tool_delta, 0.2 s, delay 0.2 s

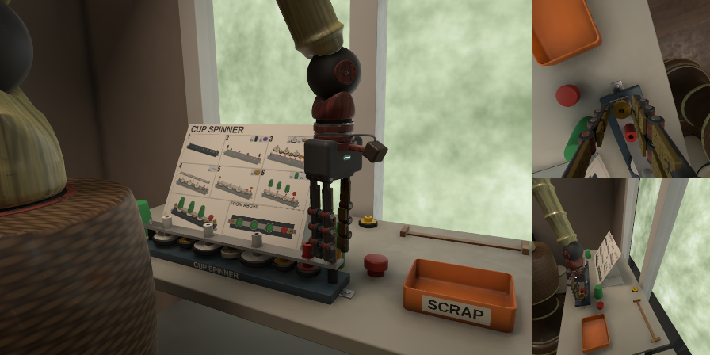R 104 250 609, 0 100 0, -76 0 -65, 36. Camera 338, -1 21 98, 100 4 0

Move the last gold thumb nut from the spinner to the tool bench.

R499500500500500608500
